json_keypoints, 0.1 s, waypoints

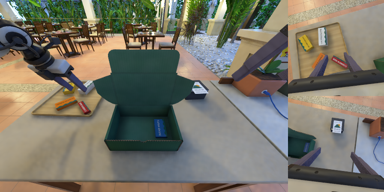R 438 -279 274, 35 6 -93, 18 -98 0, 128. L 498 401 118, 37 -1 -93, -1 -100 1, 67. Base. Head 8 40. Camera 154 12 399, 76 11 -64, 14 -99 0
{"right": {"points": [395.1, -286.6, 385.7, 424.4, -206.4, 273.5, 450.8, -352.0, 273.9]}, "left": {"points": [454.1, 402.0, 229.1, 498.0, 357.3, 117.9, 498.7, 444.6, 117.3]}, "base": [0.0, 0.0, 0.000], "head": [0.140, 0.697]}

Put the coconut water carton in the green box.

{"right": {"points": [395.6, -287.9, 386.7, 424.1, -207.2, 274.7, 451.1, -352.7, 274.4]}, "left": {"points": [535.5, 454.4, 218.2, 580.5, 407.0, 107.5, 583.3, 499.3, 107.7]}, "base": [0.1, 0.0, 0.000]}
